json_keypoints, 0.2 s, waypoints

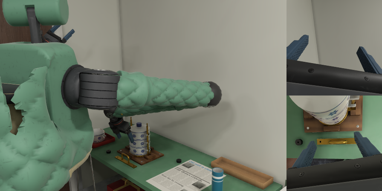R 605 -11 142, 43 -8 -90, -22 -98 -2, 86. L 655 376 732, 71 -36 60, -20 -93 -32, 110. Camera -752 -838 819, 85 45 -27, 45 -89 -3
{"right": {"points": [554.3, -1.4, 250.4, 617.0, 40.6, 143.1, 593.8, -62.8, 141.4]}, "left": {"points": [569.2, 419.6, 659.9, 641.7, 315.9, 711.2, 667.7, 436.2, 752.9]}}

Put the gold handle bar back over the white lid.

{"right": {"points": [537.4, 13.7, 216.3, 600.4, 47.9, 106.5, 564.8, -51.9, 106.1]}, "left": {"points": [568.9, 419.7, 659.9, 641.4, 316.1, 711.2, 667.5, 436.4, 752.8]}}
